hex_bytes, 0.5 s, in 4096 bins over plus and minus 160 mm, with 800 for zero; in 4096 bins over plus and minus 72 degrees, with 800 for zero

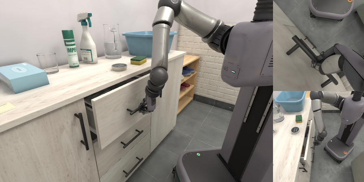R 17 370 604, -65 54 53, 42 84 -34, 0, tips 14 35 103, 18 44 106, 5 38 103, -10 43 101. Camera 1025, -1 43 90, 100 1 0

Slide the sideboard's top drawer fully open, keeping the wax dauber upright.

7FE9F0501800800800FFF800800800800800800800800800800800800
